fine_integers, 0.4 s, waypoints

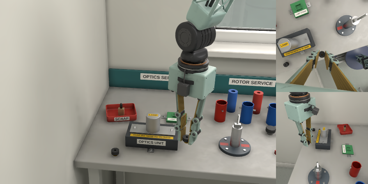R 547 -478 97, 1 -1 -100, -89 46 -1, 25. Base. Camera 572 499 745, 12 -88 -46, -99 -14 0
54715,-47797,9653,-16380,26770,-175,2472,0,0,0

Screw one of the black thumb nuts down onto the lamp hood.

58572,-53979,10785,-16386,26786,-23,1917,-16,-2,2
